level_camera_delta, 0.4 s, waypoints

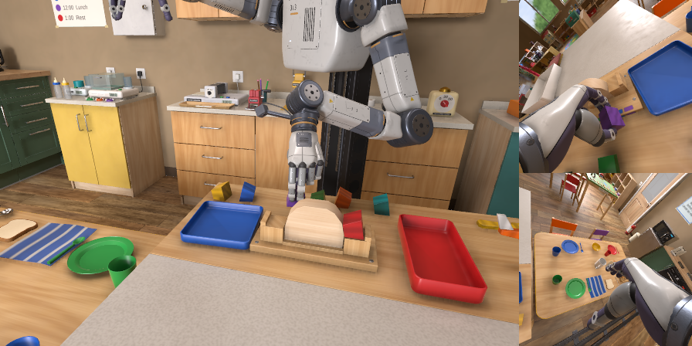R -275 -58 843, 0 100 0, -84 0 -54, 96, tips 15 -12 123, 21 106 124, 4 106 125, -13 107 122, -28 104 102. L 85 322 668, 0 100 0, 7 0 100, 39, tips 15 -19 124, 24 -73 125, 6 -73 125, -9 -40 60, -21 -39 54. Base. Camera 400, 0 38 92, 100 0 0

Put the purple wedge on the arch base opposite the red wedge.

R500500500 L469453428500517500485t501484496i499509498m499508498r500499498l500500498 B500500500
